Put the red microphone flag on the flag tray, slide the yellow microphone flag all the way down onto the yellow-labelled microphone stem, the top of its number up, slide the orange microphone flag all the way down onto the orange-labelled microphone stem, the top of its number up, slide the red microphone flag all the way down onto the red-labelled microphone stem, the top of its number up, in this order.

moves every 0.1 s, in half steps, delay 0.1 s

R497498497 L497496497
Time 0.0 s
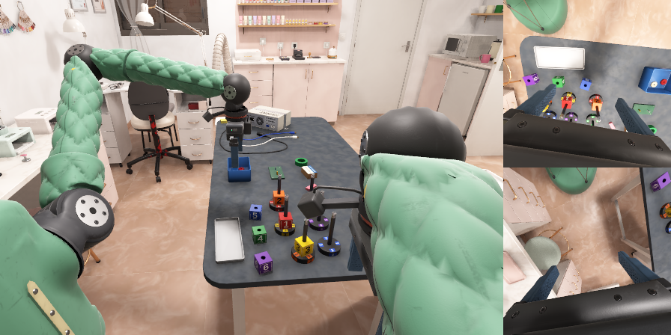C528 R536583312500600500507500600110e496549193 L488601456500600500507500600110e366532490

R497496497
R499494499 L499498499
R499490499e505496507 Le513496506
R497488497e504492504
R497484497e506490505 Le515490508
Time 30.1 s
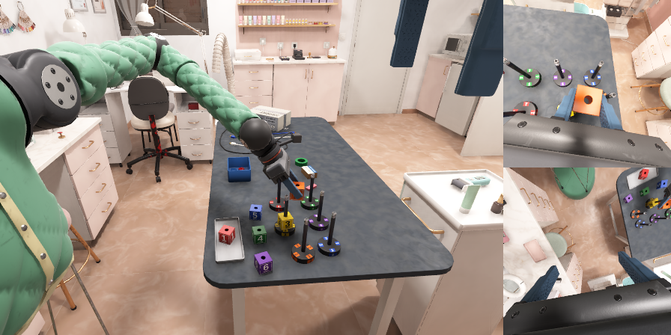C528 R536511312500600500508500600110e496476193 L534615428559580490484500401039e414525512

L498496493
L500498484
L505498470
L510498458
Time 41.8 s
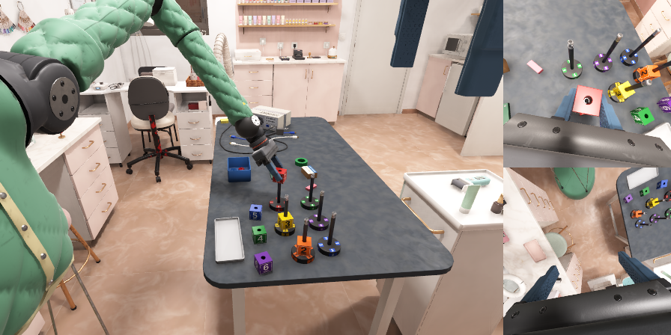C528 R536511312500600500507500600110e496476193 L526630472555580476460500408039e420486504

L497564497
L496560499
L496556499
L496548499
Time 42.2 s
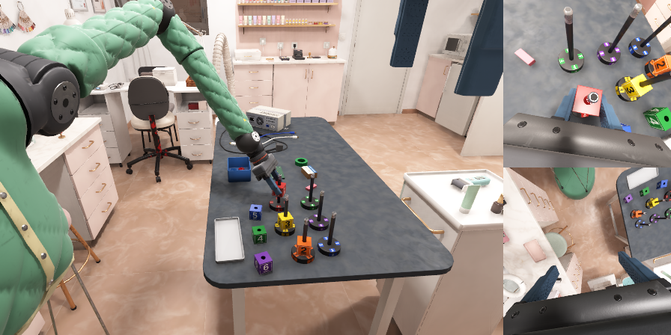C528 R536511312500600500507500600110e495476193 L527645472555580476460500408039e422500508

L496534499
L496520499
L496510499
L496504499500500500522
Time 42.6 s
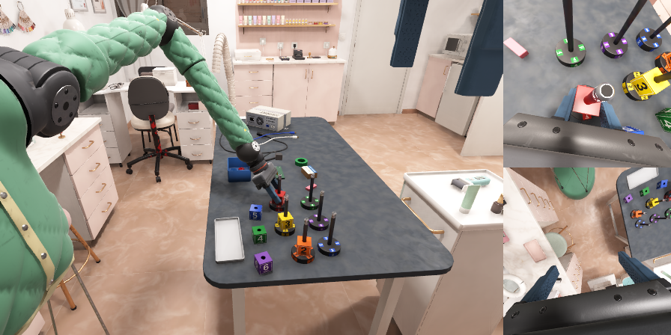C528 R536511312500600500507500600110e495476193 L527651472555580476460500408039e423506509

hold
hold
hold
hold
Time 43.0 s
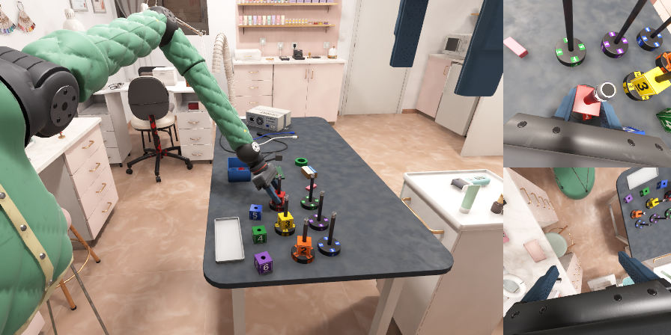C528 R536511312500600500507500600110e496477193 L527651472555580476461500408039e423506509

hold
hold
L496498499
hold
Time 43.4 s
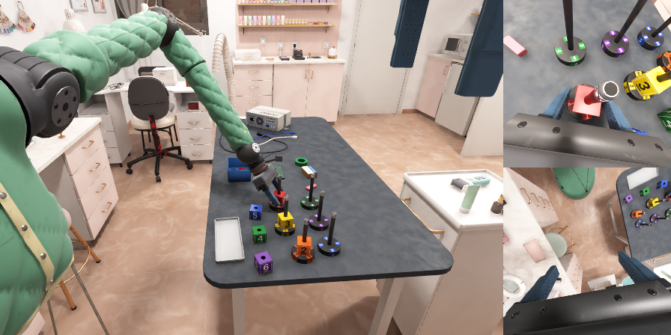C528 R536511312500600500507500600110e496477193 L527652472555580476461500408061e423506509

L489486501
L483476504
L476466509
L471458512
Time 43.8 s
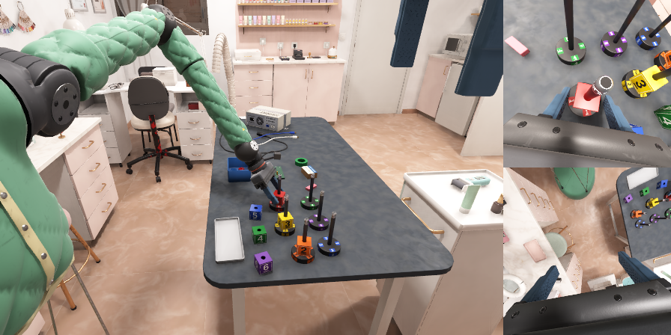C528 R536511312500600500507500600110e495476193 L524648473555580476461500408061e420503509

L465450512
L464444514
L463438512
L465430512
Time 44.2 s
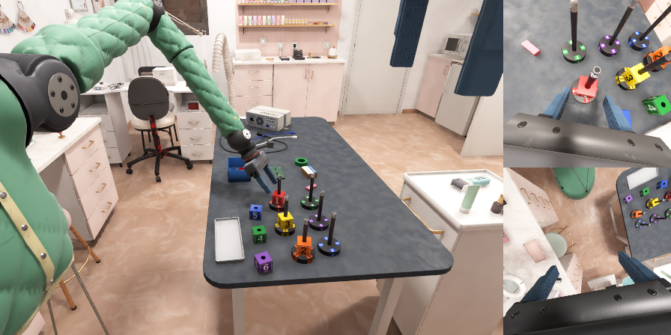C528 R536511312500600500508500600110e495477193 L517637476555580476461500408061e411492508

L469424510
L476430509
L482440505
L487460502
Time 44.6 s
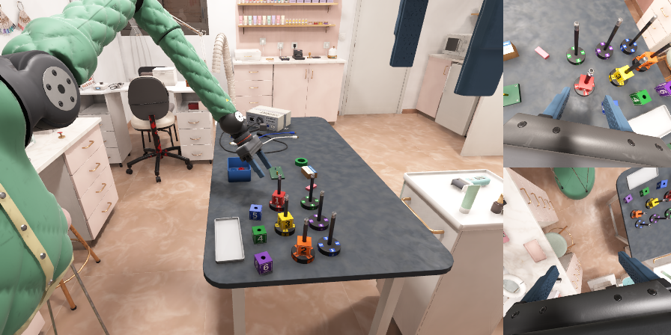C528 R536511312500600500507500600110e496477193 L512623478555580476461500408061e403479504

L490474502
hold
hold
hold
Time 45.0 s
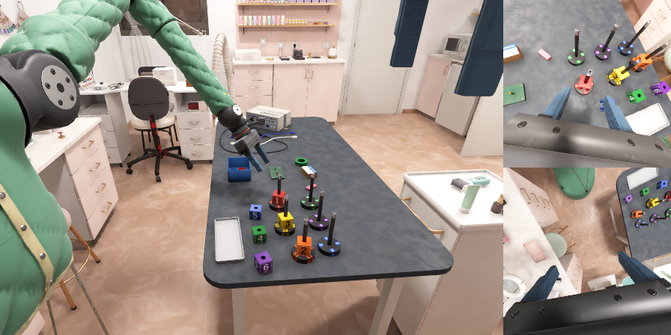C528 R536511312500600500507500600110e496477193 L511620479555580476461500408061e402477503

hold
hold
hold
L500494497
hold
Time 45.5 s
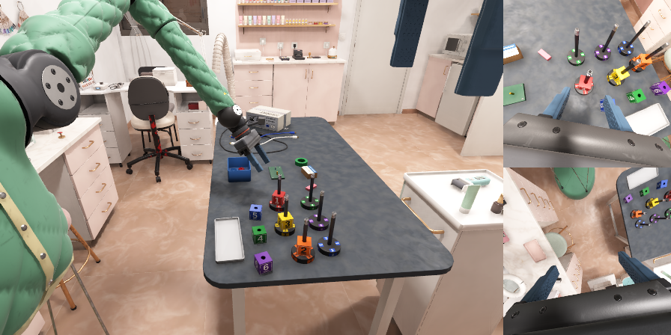C528 R536511312500600500507500600110e496477193 L511620478555580476461500408061e402477503

hold
hold
hold
hold
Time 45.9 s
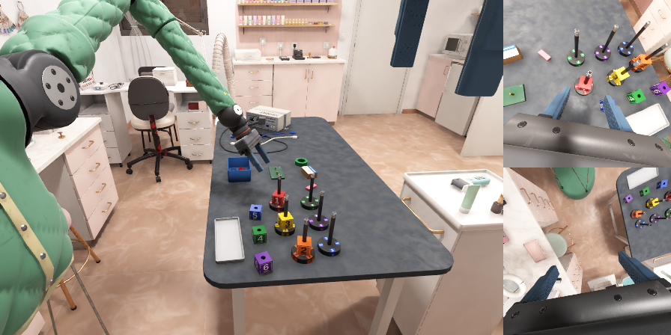C528 R536511312500600500508500600110e496477193 L511620478555580476461500408061e402477503

hold
hold
hold
hold
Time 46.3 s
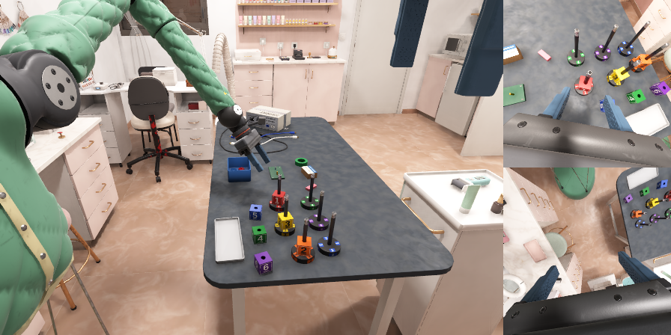C528 R536511312500600500507500600110e496477193 L511620478555580476461500408061e402477503

hold
hold
hold
hold
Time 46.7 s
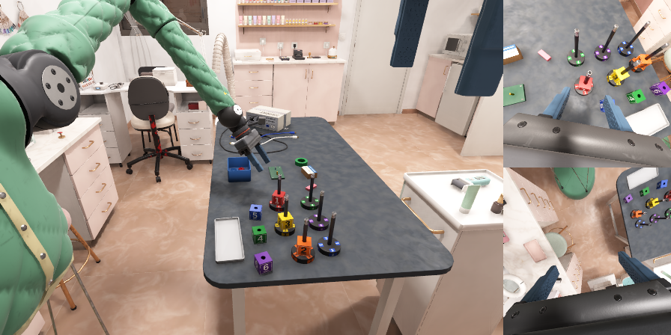C528 R536511312500600500508500600110e496477193 L511620478555580476461500408061e402477503

done
